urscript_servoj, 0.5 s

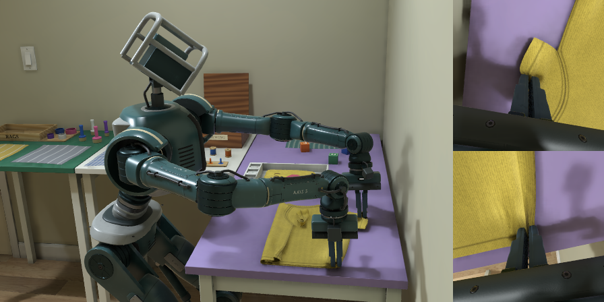R joints 90 34 -97 75 90 -81 -52, 567 -209 797, 5 0 -100, 100 6 5, 4. L joints 84 10 -82 47 87 -82 -51, 623 61 812, 7 -19 -98, -100 -6 -6, 4. Torso joints 266. Base. Camera 646 -1453 1497, -26 92 -31, 96 26 -5
servoj([1.5668, 0.6012, -1.6862, 1.3103, 1.5659, -1.4140, -0.9144]) # right
rq_move(245) # right
servoj([1.4657, 0.1759, -1.4244, 0.8287, 1.5181, -1.4262, -0.8842]) # left
rq_move(247) # left
set_torso([0.266])
set_base([0.000, 0.000, 0.0000])

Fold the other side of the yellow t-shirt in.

servoj([1.5806, 0.6761, -1.6825, 1.4577, 1.4980, -1.3538, -0.8310]) # right
rq_move(255) # right
servoj([1.5026, 0.2976, -1.4367, 1.1479, 1.4417, -1.4191, -0.6783]) # left
rq_move(255) # left
set_base([0.000, 0.000, 0.0001])
